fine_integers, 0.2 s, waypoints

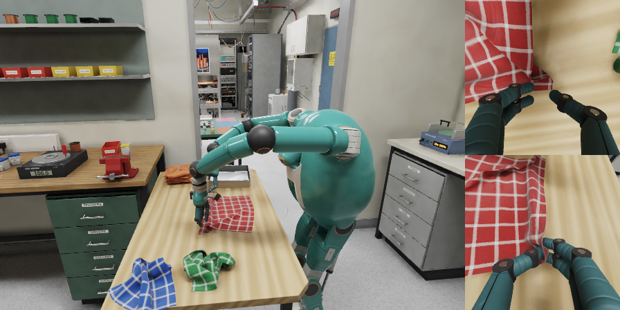R 534 -130 51, 19 54 -82, 98 -5 20, 0, tips 0 -1 141, 12 6 145, -12 3 144. L 560 140 55, 0 -2 -100, 30 95 -2, 23, tips 0 19 143, 12 -21 145, -12 -21 145. Base. Camera 526 1110 668, -10 -94 -32, -99 11 -2
53397,-12957,5100,-19551,-19741,-7915,0,0,-72,14056,1151,567,14527,-1152,318,14402,56021,13971,5525,-4796,-31034,291,2286,0,1916,14333,1152,-2066,14490,-1151,-2094,14484,0,0,0

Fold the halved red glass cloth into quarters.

53396,-12965,5107,-19548,-19741,-7920,0,0,1873,12763,1152,-1463,13400,-1152,-1480,13444,56323,13362,4426,-3985,-31166,427,2350,0,2216,14533,1151,-2066,14690,-1151,-2094,14684,-4,0,0
